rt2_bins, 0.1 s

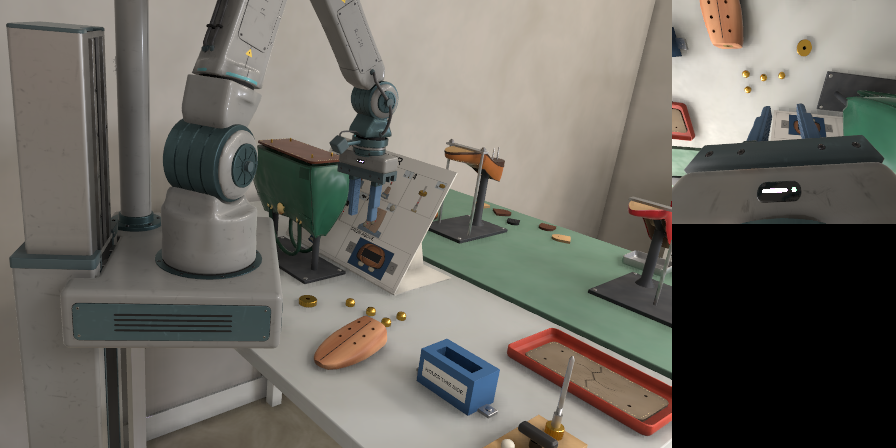R 346 218 201, 0 1 -100, -68 74 0, 36. Base. Camera 104 -886 555, 16 93 -32, 99 -14 9

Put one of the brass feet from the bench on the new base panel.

0 126 125 108 128 128 155 172 128 128 128
